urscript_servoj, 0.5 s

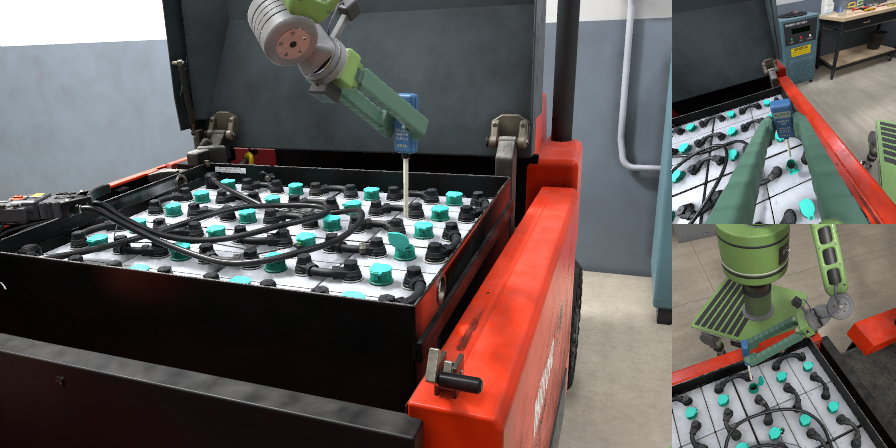R joints 47 64 75 -59 74 -41, 296 -625 271, -74 -42 -53, -49 87 0, 37. Torso joints 95. Camera 795 373 449, -33 -89 -30, -93 36 -5
servoj([0.8173, 1.1233, 1.3018, -1.0265, 1.2995, -0.7218])
rq_move(188)
set_torso([0.095])

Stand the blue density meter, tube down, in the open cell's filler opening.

servoj([0.8150, 1.1665, 1.2759, -1.0269, 1.2879, -0.7073])
rq_move(207)
